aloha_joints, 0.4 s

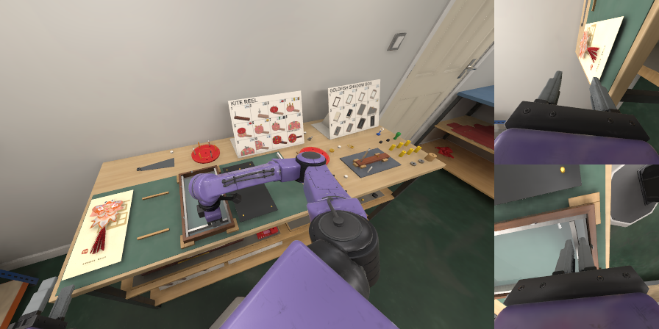R joints 61 54 107 123 -70 -114 39, 400 -166 33, -1 0 -100, -91 41 1, 13. L joints 91 83 47 123 -82 42 42, 514 263 74, 91 -40 -12, -11 5 -99, 54. Torso joints 707. Base. Head -43 45. Camera 110 -56 623, 52 -48 -71, -68 -73 0
[1.580, 1.443, 0.818, 2.150, -1.423, 0.733, 0.741, 0.58, 1.062, 0.934, 1.861, 2.153, -1.221, -1.995, 0.673, 0.14, 0.707, 0.000, 0.000, 0.000, -0.751, 0.786]

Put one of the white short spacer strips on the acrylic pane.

[1.580, 1.443, 0.818, 2.150, -1.423, 0.734, 0.741, 0.58, 1.098, 0.852, 1.884, 2.022, -1.177, -2.040, 0.640, 0.14, 0.707, 0.000, 0.000, 0.000, -0.750, 0.786]
